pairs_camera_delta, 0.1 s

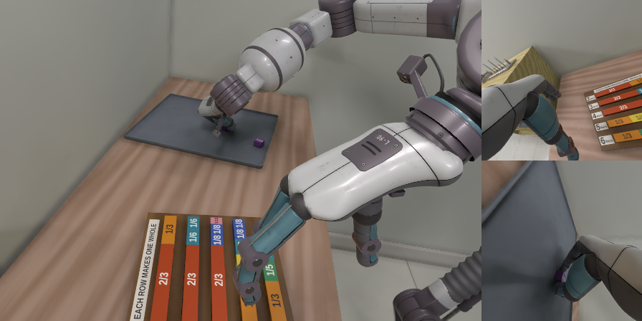R -51 -115 1186, 34 35 87, -79 -39 47, 15, tips 22 33 153, 23 82 155, 9 54 87. L 74 108 387, -13 85 52, 94 -6 33, 119, tips 22 14 152, 30 -130 154, 6 -130 154. Base. Camera 543, 13 -85 -51

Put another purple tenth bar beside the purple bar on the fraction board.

R: position x=+0 y=+0 z=+0 grip=+5 thumb thumb_x=+0 thumb_y=-2 thumb_z=+0 index index_x=-1 index_y=+4 index_z=+1 middle middle_x=+0 middle_y=+0 middle_z=+3 | L: position x=+0 y=+0 z=+0
